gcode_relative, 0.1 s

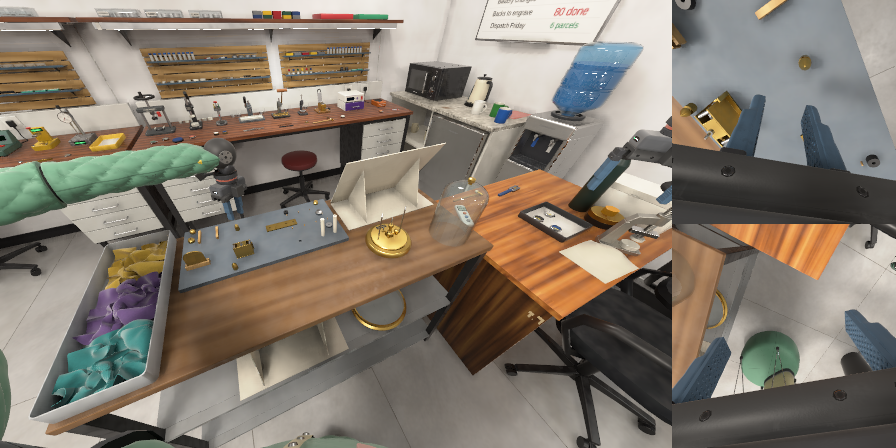R 618 -624 322, 1 0 -100, -40 -91 0, 110. L 731 396 112, -12 3 -99, 95 -28 -12, 36. Base. Head 4 41. Camera 145 4 601, 75 5 -66, 7 -100 0

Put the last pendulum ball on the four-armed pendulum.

T1 G91 G1 X-0.3 Y-0.1 Z0.2
T2 G91 G1 X0.1 Y23.1 Z-3.6 A0.1 B0.9 C0.1 S36.0
